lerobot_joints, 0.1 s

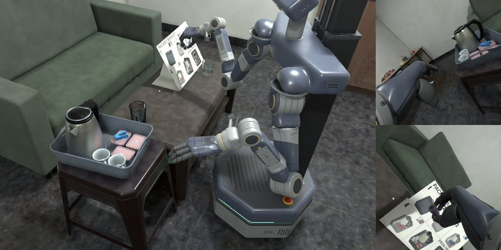R joints 54 34 7 105 27 -89 -43, 409 -567 678, 25 -32 -91, 94 -15 31, 14, tips 15 31 124, 24 62 126, 7 59 125, -10 41 60, -21 40 54. L joints 92 33 -53 130 50 -81 -3, 420 349 700, 40 0 -91, -91 0 -40, 96, tips 15 12 123, 21 -106 124, 4 -106 125, -13 -107 122, -28 -104 102. Torso joints 236. Base. Camera 460 1090 1477, -4 -77 -64, -100 2 3
{"right_j1.pos": 54.5, "right_j2.pos": 34.2, "right_j3.pos": 6.8, "right_j4.pos": 105.2, "right_j5.pos": 26.9, "right_j6.pos": -89.4, "right_j7.pos": -43.1, "right_grip.pos": 15, "right_thumb_x.pos": 14.6, "right_thumb_y.pos": 31.0, "right_thumb_z.pos": 124.4, "right_index_x.pos": 23.6, "right_index_y.pos": 62.3, "right_index_z.pos": 125.9, "right_middle_x.pos": 6.5, "right_middle_y.pos": 58.6, "right_middle_z.pos": 124.7, "right_ring_x.pos": -9.8, "right_ring_y.pos": 41.0, "right_ring_z.pos": 59.8, "right_little_x.pos": -21.3, "right_little_y.pos": 40.2, "right_little_z.pos": 54.5, "left_j1.pos": 92.0, "left_j2.pos": 32.8, "left_j3.pos": -53.1, "left_j4.pos": 130.2, "left_j5.pos": 50.0, "left_j6.pos": -81.4, "left_j7.pos": -3.5, "left_grip.pos": 100, "left_thumb_x.pos": 15.0, "left_thumb_y.pos": 12.0, "left_thumb_z.pos": 123.1, "left_index_x.pos": 21.1, "left_index_y.pos": -105.7, "left_index_z.pos": 124.2, "left_middle_x.pos": 4.0, "left_middle_y.pos": -106.2, "left_middle_z.pos": 125.3, "left_ring_x.pos": -12.5, "left_ring_y.pos": -106.9, "left_ring_z.pos": 121.5, "left_little_x.pos": -28.1, "left_little_y.pos": -104.4, "left_little_z.pos": 102.2, "t1.pos": 236.0, "forward.pos": 0.0, "left.pos": 0.0, "turn_left.pos": 0.0}

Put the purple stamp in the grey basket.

{"right_j1.pos": 49.8, "right_j2.pos": 34.4, "right_j3.pos": 5.1, "right_j4.pos": 108.0, "right_j5.pos": 26.7, "right_j6.pos": -91.0, "right_j7.pos": -37.8, "right_grip.pos": 0, "right_thumb_x.pos": 15.7, "right_thumb_y.pos": 36.2, "right_thumb_z.pos": 123.3, "right_index_x.pos": 23.3, "right_index_y.pos": 58.1, "right_index_z.pos": 125.0, "right_middle_x.pos": 6.5, "right_middle_y.pos": 58.8, "right_middle_z.pos": 124.5, "right_ring_x.pos": -9.9, "right_ring_y.pos": 41.1, "right_ring_z.pos": 59.5, "right_little_x.pos": -20.9, "right_little_y.pos": 39.6, "right_little_z.pos": 54.9, "left_j1.pos": 92.1, "left_j2.pos": 32.8, "left_j3.pos": -53.1, "left_j4.pos": 130.2, "left_j5.pos": 50.0, "left_j6.pos": -81.4, "left_j7.pos": -3.5, "left_grip.pos": 100, "left_thumb_x.pos": 15.0, "left_thumb_y.pos": 12.0, "left_thumb_z.pos": 123.1, "left_index_x.pos": 21.1, "left_index_y.pos": -105.6, "left_index_z.pos": 124.2, "left_middle_x.pos": 4.0, "left_middle_y.pos": -106.2, "left_middle_z.pos": 125.3, "left_ring_x.pos": -12.5, "left_ring_y.pos": -106.9, "left_ring_z.pos": 121.5, "left_little_x.pos": -28.1, "left_little_y.pos": -104.4, "left_little_z.pos": 102.2, "t1.pos": 236.0, "forward.pos": 0.1, "left.pos": 0.2, "turn_left.pos": 0.0}
